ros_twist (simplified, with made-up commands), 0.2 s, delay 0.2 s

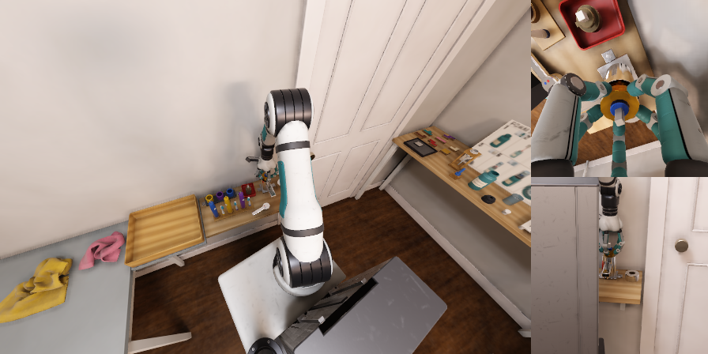R 551 -199 120, 1 0 -100, -2 -100 0, 44, tips 0 -30 145, 28 -9 145, 17 25 146, -18 24 145, -28 -9 146. Camera 7 146 900, 53 -33 -78, -53 -85 0

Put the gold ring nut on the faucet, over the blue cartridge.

twist: {linear: {x: 0.000, y: 0.003, z: 0.004}, angular: {x: 0.01, y: -0.02, z: 0.47}}
gripper: {position: 0.046}
thumb: {thumb_x: 0.000, thumb_y: -0.007, thumb_z: -0.002}
index: {index_x: 0.010, index_y: -0.003, index_z: -0.003}
middle: {middle_x: 0.003, middle_y: 0.006, middle_z: -0.001}
ring: {ring_x: -0.007, ring_y: 0.000, ring_z: -0.001}
little: {little_x: -0.008, little_y: 0.001, little_z: 0.000}
